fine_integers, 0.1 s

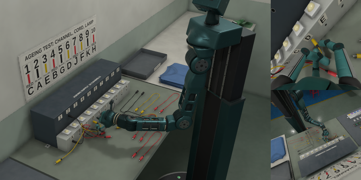R 446 -334 837, 23 -75 -62, -50 45 -74, 27, tips 0 29 106, 16 9 152, -16 9 152. Base. Camera 1096 1042 2009, -46 -71 -53, -85 53 3
44615,-33358,83693,9035,-26588,13568,2730,0,2902,10603,1589,917,15212,-1600,924,15225,0,0,0

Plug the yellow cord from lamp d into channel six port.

44507,-33273,84485,9034,-26585,13570,2655,0,2892,10609,1574,909,15146,-1606,885,15234,14,0,-2
